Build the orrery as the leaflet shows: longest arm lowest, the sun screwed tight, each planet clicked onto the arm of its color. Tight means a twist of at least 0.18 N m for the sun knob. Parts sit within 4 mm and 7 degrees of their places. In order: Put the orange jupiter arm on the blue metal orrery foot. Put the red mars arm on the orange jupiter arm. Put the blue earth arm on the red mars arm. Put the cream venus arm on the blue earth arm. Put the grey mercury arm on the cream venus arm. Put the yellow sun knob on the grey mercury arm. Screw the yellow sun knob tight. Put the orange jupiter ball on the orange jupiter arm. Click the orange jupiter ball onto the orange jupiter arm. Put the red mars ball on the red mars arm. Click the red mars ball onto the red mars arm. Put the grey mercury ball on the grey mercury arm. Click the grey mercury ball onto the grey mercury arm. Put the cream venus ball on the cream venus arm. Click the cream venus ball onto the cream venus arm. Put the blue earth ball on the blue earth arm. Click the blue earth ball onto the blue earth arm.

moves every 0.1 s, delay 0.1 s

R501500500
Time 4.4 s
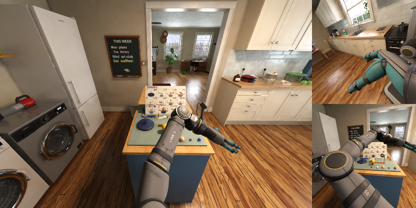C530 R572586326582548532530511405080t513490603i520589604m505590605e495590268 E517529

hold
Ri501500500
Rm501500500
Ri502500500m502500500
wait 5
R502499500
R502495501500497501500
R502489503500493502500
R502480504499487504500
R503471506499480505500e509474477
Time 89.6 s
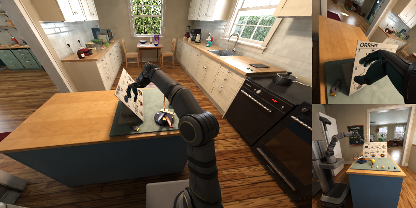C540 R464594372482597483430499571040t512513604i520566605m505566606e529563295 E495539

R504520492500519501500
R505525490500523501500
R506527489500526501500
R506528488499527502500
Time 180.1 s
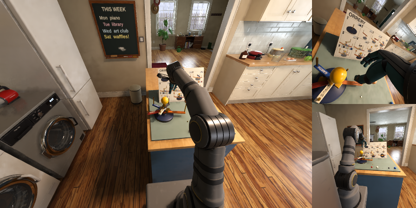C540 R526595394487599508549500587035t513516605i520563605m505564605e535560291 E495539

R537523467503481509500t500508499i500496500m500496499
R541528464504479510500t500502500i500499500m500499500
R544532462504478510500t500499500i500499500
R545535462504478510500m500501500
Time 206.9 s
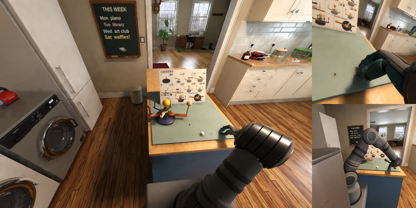C540 R610651353463587533553491584011t513528604i520550605m505553605e564564283 E495539

R497477504500499500500t500510497
R492472509500497500500t500508498i499497499m500494498
R484466517500493500500
R475461525500489500500
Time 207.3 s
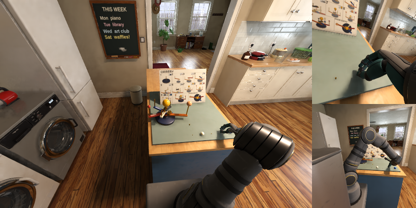C540 R609646354463587532552491585011t513528604i520550605m505553605e562562282 E495539

R467455532500486500500t500509497m500495498
R462452537500484500500
R460449539500483500500t500510497m500494498
R459449540500482500500t500511496i499496498
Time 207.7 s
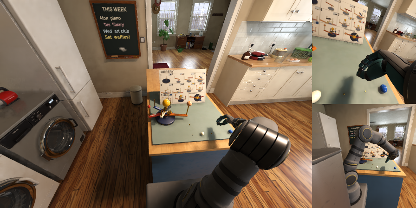C540 R601634362459587528541491591011t513528604i520550605m505553605e558560281 E495539

R458448540500482500500t500513496i499495498m500493497
R457449540500482500500
R455452540500481500500m499492497
R451456539500480501500
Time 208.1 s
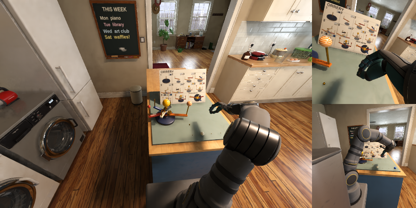C540 R587616375455587518522491597010t513528604i520550605m506553606e554560285 E495539

R445464538500479501500
R439472536500477501500
R433484532500476500500
R430494529501475500500t500511496i499496499m500493497
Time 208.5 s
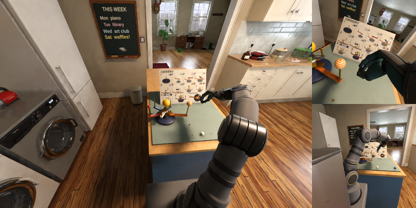C540 R570606386451587508500491600010t513528604i520550605m505553606e554564292 E495539

R428503524501474500500t500509497i499497499
R428509521501474501500t500508498m500494498
R429513519500475501500i500497499
R433514517500477501500
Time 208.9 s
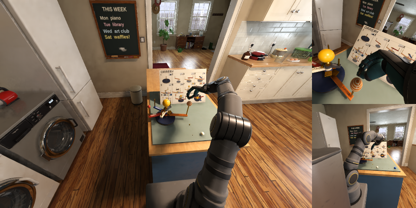C540 R552606392451587497477491597011t513528604i519550605m505553606e553567297 E495539

R444513514500481500500t500509497i500498499
R458510510500485500500
R474506506
hold
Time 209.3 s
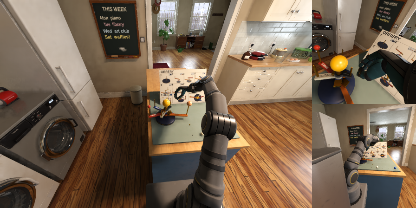C540 R533610397453587485456491589011t513528604i520550604m505553606e550574306 E495539

hold
hold
R500500500
hold
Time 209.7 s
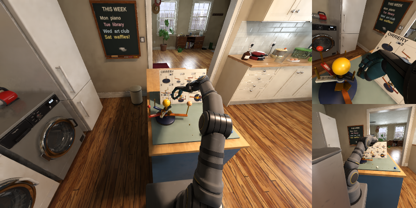C540 R531610397453587484453491588011t513528604i520550604m505553606e550574307 E495539

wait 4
R494502499
R489504498
R485506497
R486507497
R490507498
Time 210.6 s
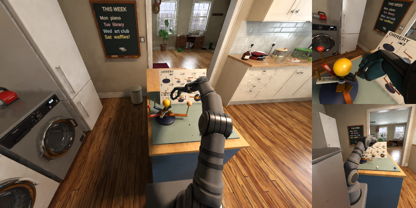C540 R528611397453587484453491588011t513528604i520550604m505553606e549573306 E495539

R494507499
R497508500
R499508500
hold
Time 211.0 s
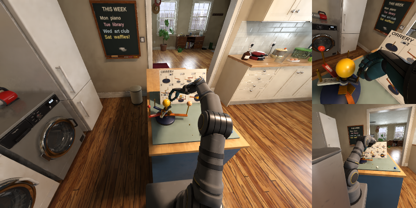C540 R526614396453587484453491588011t513528604i520550604m505553606e548572305 E495539

hold
hold
Rt499510497i499496499m500493497
Rt499511497i499495499m500492497
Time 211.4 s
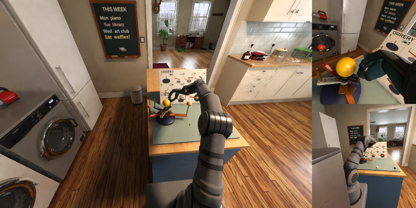C540 R526615396453587484453491588011t513528604i520550604m505553606e548572305 E495539

Rt499512496
hold
hold
R502499501
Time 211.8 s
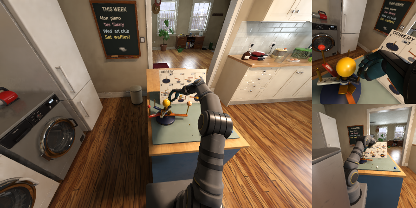C540 R526615396453587484453491588010t513528604i520550605m505553606e548572305 E495539

R502497500
R502499500
R502501500t500510497i499496499
R501503500t500507498i499498499m500493497
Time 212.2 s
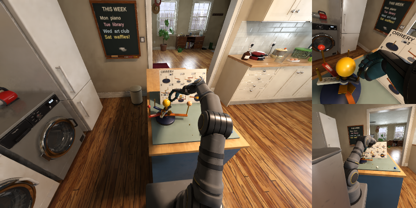C540 R526614396453587484453491588010t512528604i520549605m505553606e548572305 E495539

hold
hold
Rm500494497
hold
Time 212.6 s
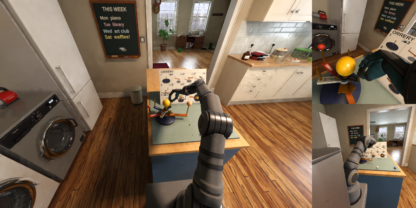C540 R526615396453587484453491588011t512528604i520550605m505553606e548573305 E495539

hold
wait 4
R501500500
hold
hold
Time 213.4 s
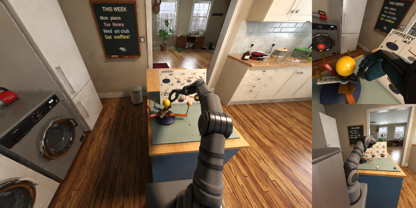C540 R526615396453587484453491588011t512528604i520550605m505553605e548573305 E495539

R501501500
R501502500
hold
hold
hold
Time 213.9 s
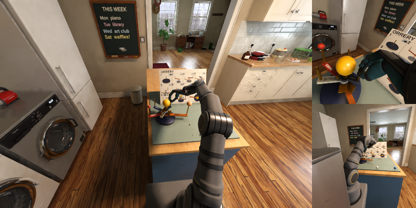C540 R526616396453587484453491588011t512528604i520550605m505553605e548573305 E495539

Rt501509497i499497499
hold
Rm500494498
hold
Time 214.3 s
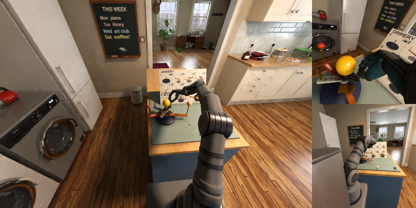C540 R526616396453587484453491588011t513528604i519550605m505553605e548573305 E495539

hold
Rt500504499i500499500m500497499
Rt500499500i500499500m500499500
Ri500501500m500501500
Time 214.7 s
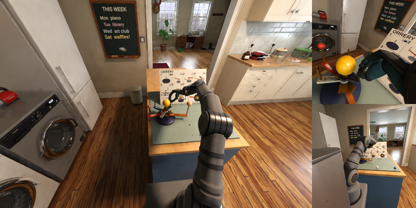C540 R526616396453587484453491588011t513528604i520550605m505553606e548573305 E495539

Rt500498500i500502500m500502500
R501499500501500498500t500498500i500503500m500502500
R500498500502500495500t500497500i500503500m500503500
R500496500503500491500t500498500
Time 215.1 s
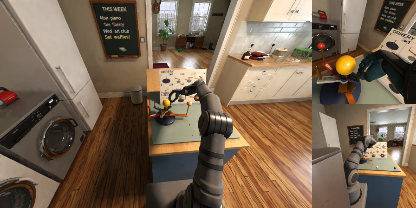C540 R526616396453587484453491588016t513525604i520553605m505555606e548572305 E495539

R499494500503500487500t500498500i500502500m500501499
R499493500504501483500
R498493499505501481500i500502500
R498492499505501480500t500499500
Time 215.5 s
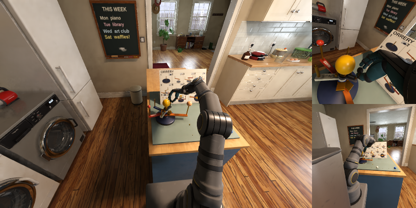C540 R526615396463592487453494588020t513523604i520555605m505557605e546570304 E495539

R498492499505501481500
R499493500504501485500
R500495500503501488500t500503500i500498500m500498500
R500497500t500505500i500496500m500496500
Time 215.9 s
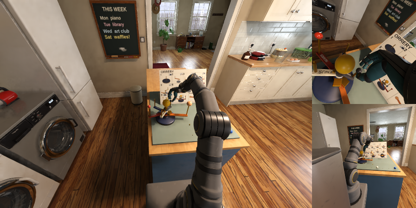C540 R526613396481598492453498588021t513522604i520556605m505557605e541567300 E495539

Rm500496500
Rt500504500i500496500m500496500
Rt500504500i500496500m500496500
Rt500504500i500496500m500496500
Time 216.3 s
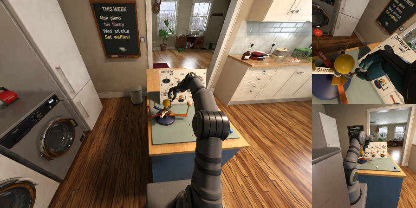C540 R526612396487599493453500589013t513527604i520552605m505553605e540566299 E495539

R500501500i500496500m500496500
R500504500t500503499i500499500m500499500
R501508500t500501500i500499500m500499500
R501511500t500503499m500499499
